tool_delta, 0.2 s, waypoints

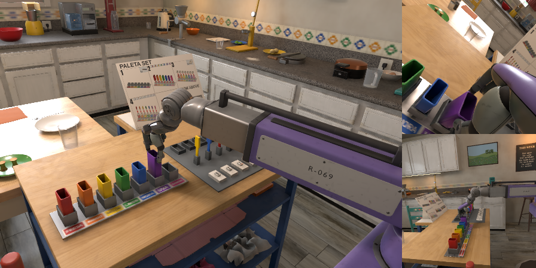R -129 479 779, 1 100 0, -64 0 77, 23, tips 14 15 122, 15 73 123, 7 33 70, -8 28 64, -17 31 56. Base. Camera 589, 2 46 89, 100 -4 0

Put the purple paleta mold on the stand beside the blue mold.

R500500520500500500485t501513498i501488499m500500500r500500499l501500501
